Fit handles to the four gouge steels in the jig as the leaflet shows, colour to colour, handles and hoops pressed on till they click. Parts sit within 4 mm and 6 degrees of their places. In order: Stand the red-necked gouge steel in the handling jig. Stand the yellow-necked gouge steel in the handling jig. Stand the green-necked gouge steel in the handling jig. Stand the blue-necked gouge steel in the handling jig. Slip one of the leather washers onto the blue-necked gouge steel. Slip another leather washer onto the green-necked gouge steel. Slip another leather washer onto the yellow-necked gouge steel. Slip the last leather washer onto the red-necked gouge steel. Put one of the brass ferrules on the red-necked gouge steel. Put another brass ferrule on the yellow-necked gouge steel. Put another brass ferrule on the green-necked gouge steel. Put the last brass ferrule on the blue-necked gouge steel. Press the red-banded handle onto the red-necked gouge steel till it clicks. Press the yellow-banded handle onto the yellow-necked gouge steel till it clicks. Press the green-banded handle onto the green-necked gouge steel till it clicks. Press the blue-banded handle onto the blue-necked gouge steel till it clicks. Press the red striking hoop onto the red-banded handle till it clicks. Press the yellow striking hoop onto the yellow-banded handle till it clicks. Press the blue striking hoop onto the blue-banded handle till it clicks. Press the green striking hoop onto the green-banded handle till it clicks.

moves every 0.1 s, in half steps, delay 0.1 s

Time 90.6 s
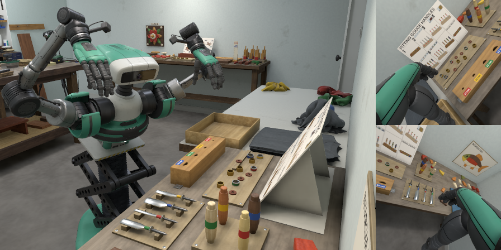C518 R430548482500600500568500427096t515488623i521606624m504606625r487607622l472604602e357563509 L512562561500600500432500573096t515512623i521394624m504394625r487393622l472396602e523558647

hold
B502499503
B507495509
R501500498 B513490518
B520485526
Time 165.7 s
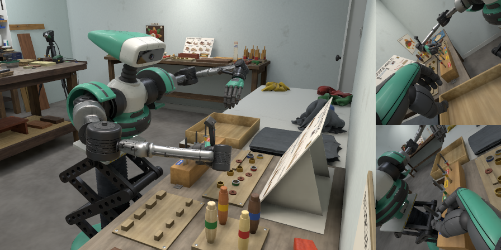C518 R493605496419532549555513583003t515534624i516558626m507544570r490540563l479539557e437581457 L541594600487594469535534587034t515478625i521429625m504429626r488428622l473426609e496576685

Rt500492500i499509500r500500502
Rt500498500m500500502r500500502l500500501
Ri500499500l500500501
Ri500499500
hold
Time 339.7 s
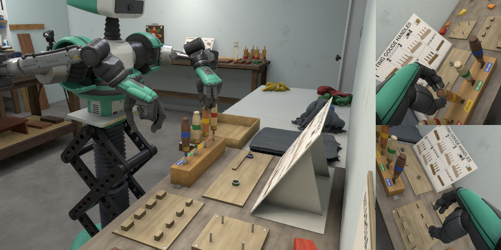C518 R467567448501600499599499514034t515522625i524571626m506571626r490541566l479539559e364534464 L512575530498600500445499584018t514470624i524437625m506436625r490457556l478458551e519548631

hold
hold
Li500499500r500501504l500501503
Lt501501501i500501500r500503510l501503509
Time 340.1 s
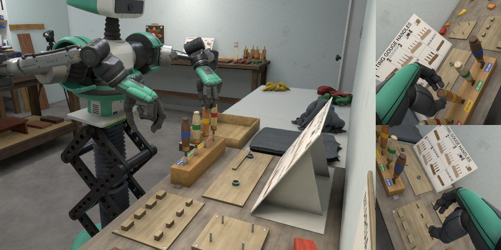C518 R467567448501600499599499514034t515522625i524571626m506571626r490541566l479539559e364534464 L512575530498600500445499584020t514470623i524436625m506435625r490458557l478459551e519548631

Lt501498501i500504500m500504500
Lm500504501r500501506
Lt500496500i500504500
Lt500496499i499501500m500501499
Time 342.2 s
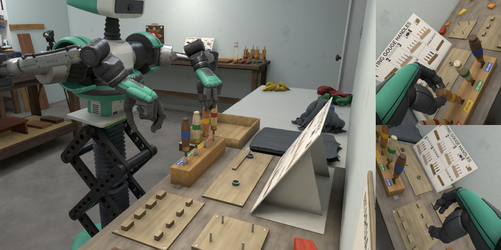C518 R467567448501600499599499514034t515522625i524571626m506571626r490541566l479539559e364534464 L512576530498600500445499584012t516467624i524439625m505439624r490457556l478458551e519549631

L500498500
L502492501t503471487i497515494m500513494e502488501
L502484501t503472488
L499480502i497515495
Lt502472488
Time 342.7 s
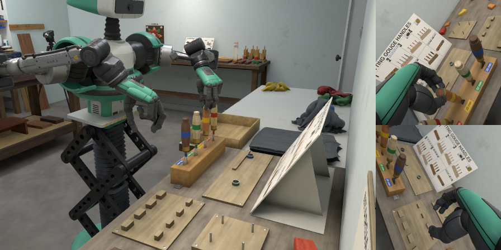C518 R467567448501600499599499514034t515522625i524571626m506571626r490541566l479539559e364534464 L512574530498600500445499584012t516467624i524439625m505439624r490457556l478458550e519547631

L498494499
L500498500
Lt502474489i497514494
hold
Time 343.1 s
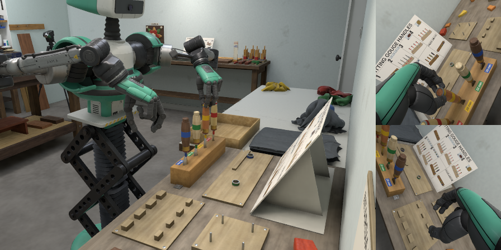C518 R467567448501600499599499514034t515522625i524571626m506571626r490541566l479539559e364534464 L512573530498600500445499584012t516467624i524439625m505439624r490457556l478458550e519546631

L500498500t502474490i497513495m501512494
L500504500t501484495i498508498m501508497
L499514502t500497500i500502500m500501500
L499520502t500501500i500499500m499499500
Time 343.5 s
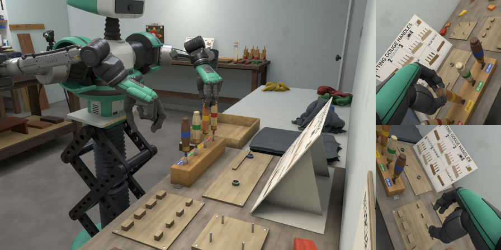C518 R467567448501600499599499514034t515522625i524571626m506571626r490541566l479539559e364534464 L512575530498600500445498584014t516468624i524439625m506439625r490457556l478458550e519547631

Li500499500m499498500
Lt500501499i500498500m499498500
Lt500501499i500498500m500498500
L500490500t500507500i500493500m500492500r500502502l500501502
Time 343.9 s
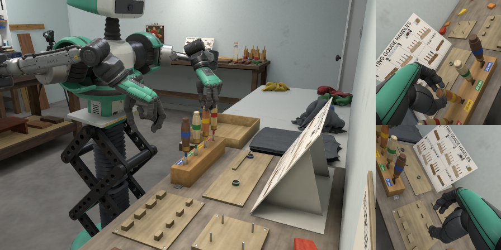C518 R467567448501600499599499514034t515522625i524571626m506571626r490541566l479539559e364534464 L512576530498600500445499584018t515470624i524437625m504437625r490457556l478458550e519548632

L502466501t500509500i500491500m501491500r500501504l500501503
L512454503500504500500m501494500r500502507l501502506
L535472504500512500500t500503500l501501503
L560508508500522500500m501499500r500500504l500500502
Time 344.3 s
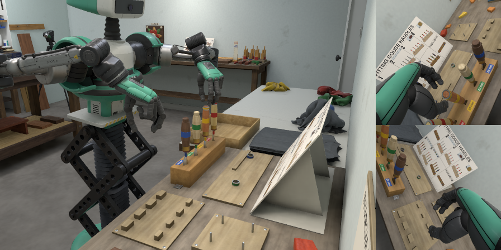C518 R467567448501600499599499514034t515522625i524571626m506571626r490541566l479539559e364534464 L515569531498600501449499586035t515479624i524428625m505429625r490459562l479460556e519545632

L578548510500536500500i499500500r500500502l500500502
L588578512498548499500r500500502
L589594510498552499500
L585600511498552499500r500500502l500500502
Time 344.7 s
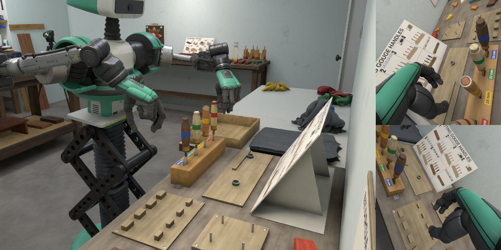C518 R467567448501600499599499514034t515522625i524571626m506571626r490541566l479539559e364534464 L533584533498600502478498598036t515479624i523428625m506428625r490459565l478460558e518553637

L581602509497550497500r500501501e493534486
L577602509497550497500
L572604510497550497500l501501501
L562600507499544497500
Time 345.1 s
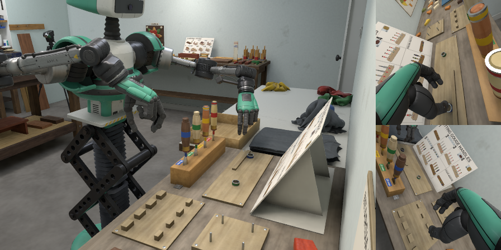C518 R467567448501600499599499514034t515522625i524571626m506571626r490541566l479539559e364534464 L551609535499600501519499598036t515479624i523428625m506428625r490460566l479461560e516560631

L546580505499528497500
L527554503499514497500
L512526503
L503504503501502498500
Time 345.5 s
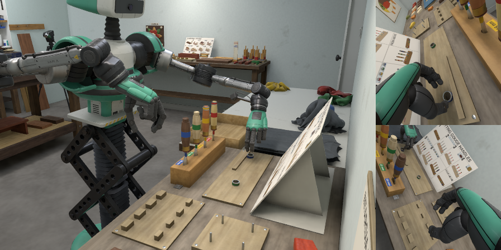C518 R467567448501600499599499514034t515522625i524571626m506571626r490541566l479539559e364534464 L556618536500600501529499596036t515479624i523428625m506428625r490460566l479461560e514564622

L499498502
hold
L501506498
L500522500
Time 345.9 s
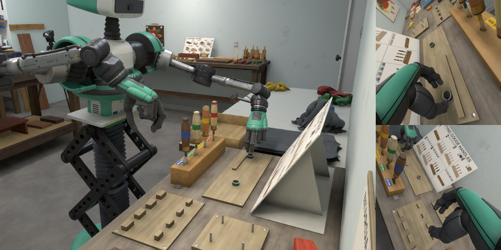C518 R467567448501600499599499514034t515522625i524571626m506571626r490541566l479539559e364534464 L556619536500600501529499596036t515479624i523428625m506428625r490460566l479461560e514564622

L500534500
L500534500
L500524500
hold
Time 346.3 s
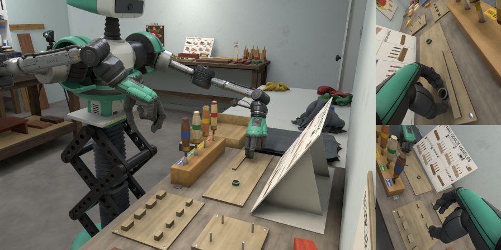C518 R467567448501600499599499514034t515522625i524571626m506571626r490541566l479539559e364534464 L556625536500600501529499596036t515479624i523428625m506428625r490460566l479461560e513567621

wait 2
L500500500
Lt500496500i500505500m500504500
Lt500491500m500509500
Lt500496500i500505500m500504500
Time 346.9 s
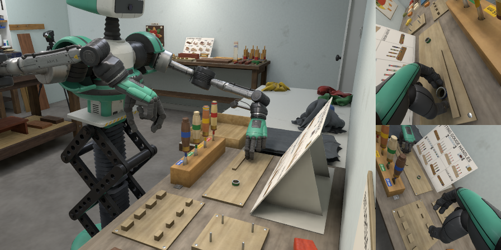C518 R467567448501600499599499514034t515522625i524571626m506571626r490541566l479539559e364534464 L556626536500600501529499596031t515476624i523430625m506430625r490460566l479461560e513567620

Lt500497500i500505500m500504500
Lt500497500i500504500m500503500
hold
Lt500492498i500505499m500503499l500500499
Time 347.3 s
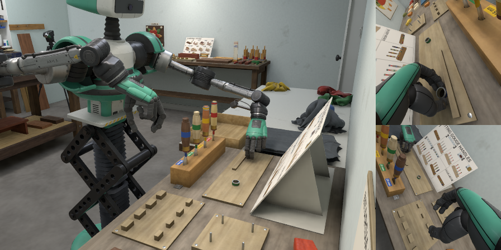C518 R467567448501600499599499514034t515522625i524571626m506571626r490541566l479539559e364534464 L556626536500600501529499596021t515472624i523435626m506436625r490460566l479461560e513567620

Lt501481494i499510497m500508497r500500497l500500497
L498490499t502476491i498513495m499510495
L496468498t502480493i498511496m499509496r500500497l501500497
L488442493498496499500t503481494i498512496m500510496r500500497l501499497e513478521
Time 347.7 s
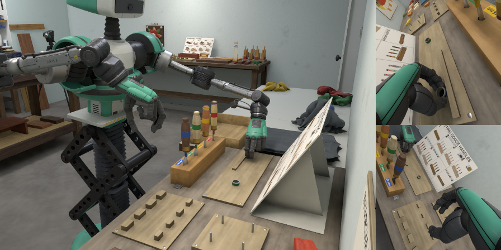C518 R467567448501600499599499514034t515522625i524571626m506571626r490541566l479539559e364534464 L556624536500600501529499596017t515469623i524437625m506437624r490460563l479461557e514566621

L471418481500490500500t503482494m500509497r500500497
L450404470500486500500t503483495i498511497r500500497l500500498
L437402459500482500500t502483495i498510497m500508497r500500497l500500498
L430408456500480500500t502485496m500507498l500500498
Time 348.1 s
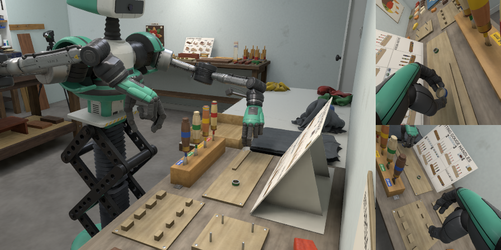C518 R467567448501600499599499514034t515522625i524571626m506571626r490541566l479539559e364534464 L548607531501600501522499598017t516470624i524437625m506438625r490460560l479460554e516560626

L425414452499480502500t501487496i499508498m500505498r500499498l500499498
L424418449499480502500t501488497i499507498e509464484
L422422449500478500500t501490497i499506498m500504498l500499499
L418424447500478500500t501491498m500503499r499499499l500499499
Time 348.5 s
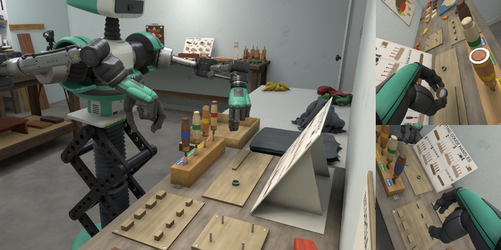C518 R467567448501600499599499514034t515522625i524571626m506571626r490541566l479539559e364534464 L533589520501600500507500600018t515470624i524437625m506437625r491460557l479459552e518553624

L415428445499480502500t501492498
L414432443499480502500t501491498r500499499
L412436442500480500500r500498499
L408444440500480500500
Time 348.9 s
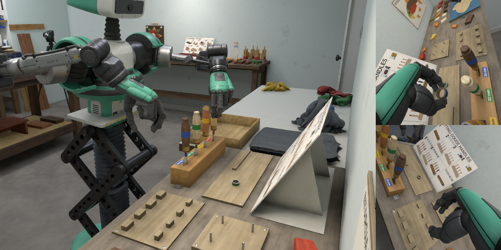C518 R467567448501600499599499514034t515522625i524571626m506571626r490541566l479539559e364534464 L512572507501600500489500599018t515471624i523437625m506437625r490458556l478458551e517545612

L408460440500480500500e480460426
L418480447500484500500e478470436
L444508463500490500500
L468524479
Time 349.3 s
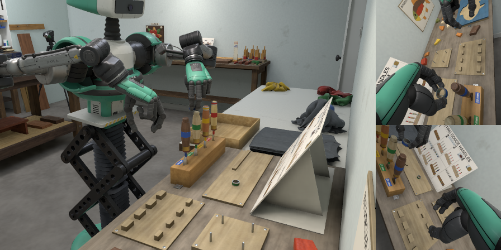C518 R467567448501600499599499514034t515522625i524571626m506571626r490541566l479539559e364534464 L496567496501600500478500598018t515471624i523437625m506437625r490457556l478458551e513540599

L488520493
hold
hold
hold
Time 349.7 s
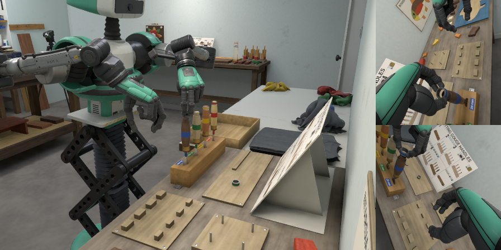C518 R467567448501600499599499514034t515522625i524571626m506571626r490541566l479539559e364534464 L494570495501600500477500597018t515471624i523437625m506437625r490457556l478458551e512541598

L500504500502500501500
L500510500
L500512500502498501500
L500512500
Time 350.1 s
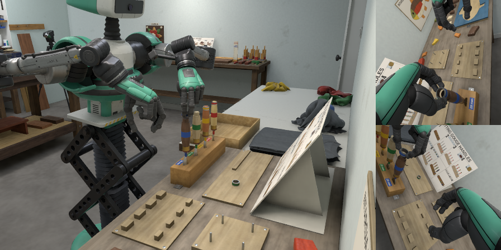C518 R467567448501600499599499514034t515522625i524571626m506571626r490541566l479539559e364534464 L494572495500600501477499597018t515471624i523437625m506437625r490457556l478458551e512542598

L500510500
L500508500
hold
hold
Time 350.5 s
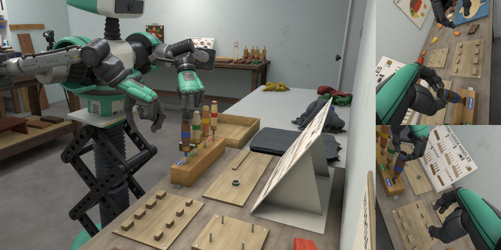C518 R467567448501600499599499514034t515522625i524571626m506571626r490541566l479539559e364534464 L494574494500600501477499597018t515471624i523437625m506437625r490457556l478458551e512543598

Li500505499
hold
hold
hold
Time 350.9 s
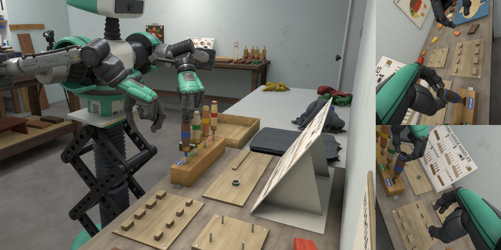C518 R467567448501600499599499514034t515522625i524571626m506571626r490541566l479539559e364534464 L494574494500600501477499597018t515470624i524437625m506437625r490457556l478458551e512543598

L500506500t500496499i499503499m500502499
L500510500t500501500i499500500m500501500
Li500499500m500499500
L499500502t500501500i500498500m500498500
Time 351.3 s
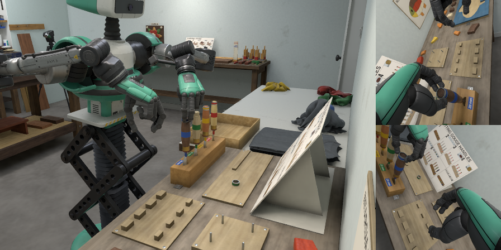C518 R467567448501600499599499514034t515522625i524571626m506571626r490541566l479539559e364534464 L494575494500600501477499597021t515472624i524436626m506437625r490457556l478458551e512543598

Lt500501500i500497500m500497500
Lt500502500i500498500
L500498500t500501500i500498500r500500501l500500501
Lm500499500r500500503l500501504
Lm500499500r500501503l500501503
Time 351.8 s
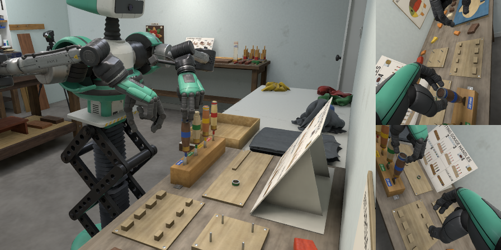C518 R467567448501600499599499514034t515522625i524571626m506571626r490541566l479539559e364534464 L494575495500600501477499597025t515474624i524433626m506434625r490457556l478458551e512543598

Lr500502506l501502505
Lt500495500i500506500m500505500r500502508l501502506
Lm500505500r500501506
Lt500495500i500506500m500505500
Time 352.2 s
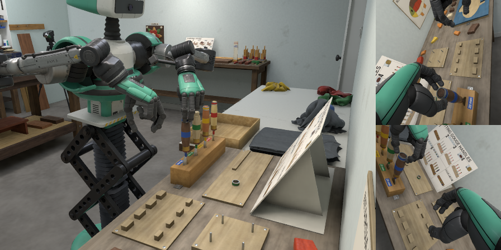C518 R467567448501600499599499514034t515522625i524571626m506571626r490541566l479539559e364534464 L494575495500600501477499597021t515472624i524435626m506436625r490460565l479461558e512543598

Lt501493498i499504499m500502499
Lt502478492i498510496m500508496r500500498l500499498
Lt504467486i497515494m499514493r500500497l501500497
L500506500t503470487r500500497l501500497
